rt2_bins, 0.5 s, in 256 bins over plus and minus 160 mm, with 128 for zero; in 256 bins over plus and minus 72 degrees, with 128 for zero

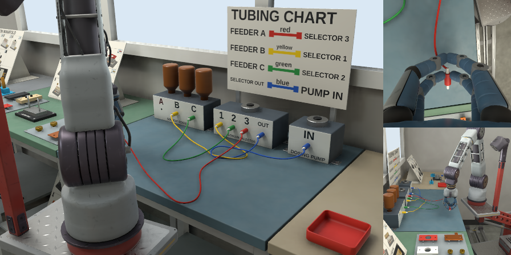R 608 241 85, -7 -19 -98, -94 35 0, 0, tips 18 -4 145, 18 5 145, -18 12 144, -18 -11 144. Base. Camera -270 -540 512, 82 46 -35, 48 -88 -3

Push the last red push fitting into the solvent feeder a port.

0 213 147 125 128 128 73 255 128 128 128 128 128 128 128 128 128 128 128 128 128 128 128
